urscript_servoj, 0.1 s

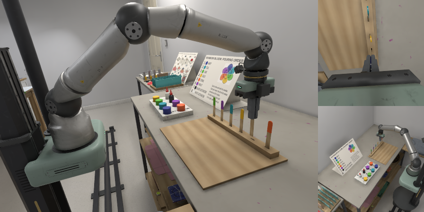R joints 38 51 32 66 -26 70 -96, 647 -238 121, 0 0 -100, 100 -2 0, 2. Torso joints 494. Base. Camera 208 -686 383, 24 91 -33, 95 -29 -11
servoj([0.6610, 0.8943, 0.5559, 1.1478, -0.4558, 1.2146, -1.6725])
rq_move(251)
set_torso([0.494])
set_base([0.000, 0.000, 0.0000])

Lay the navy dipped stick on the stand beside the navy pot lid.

servoj([0.6398, 0.7943, 0.5455, 1.2533, -0.4097, 1.2007, -1.5072])
rq_move(254)
set_base([0.000, 0.000, 0.0001])
